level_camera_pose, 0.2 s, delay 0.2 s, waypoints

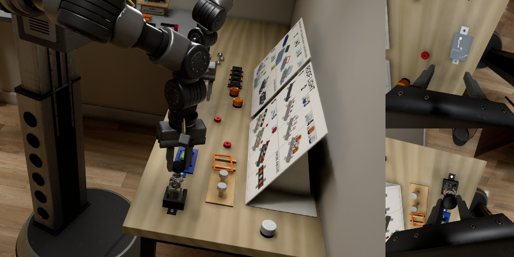R 24 649 834, 0 100 0, -96 0 -28, 32. L 77 681 1266, 1 100 0, -100 1 9, 70. Base. Camera 773, 5 54 84, 100 -9 0
R506662458500600500404500472032 L519670567501600500400501509070 B500500500

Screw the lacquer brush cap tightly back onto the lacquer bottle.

R506666458500600500404500472024 L519671567
